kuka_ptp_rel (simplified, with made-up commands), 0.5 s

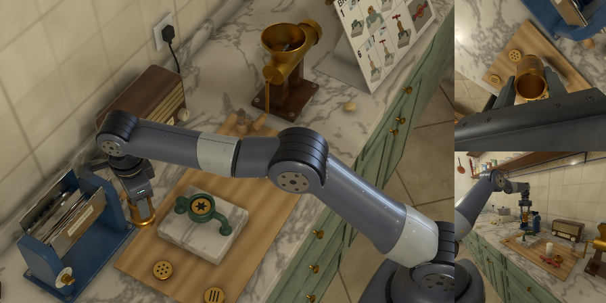R joints -20 57 29 1 95 -43, 646 215 214, -2 0 -100, 89 -46 -2, 50. Torso joints 541. Base. Camera 15 715 1296, 39 -51 -77, -83 -56 -5

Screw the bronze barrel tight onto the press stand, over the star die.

PTP_REL {A1 3.37, A2 -8.13, A3 13.92, A4 0.02, A5 -5.93, A6 -46.74}
GRIP(39.8)
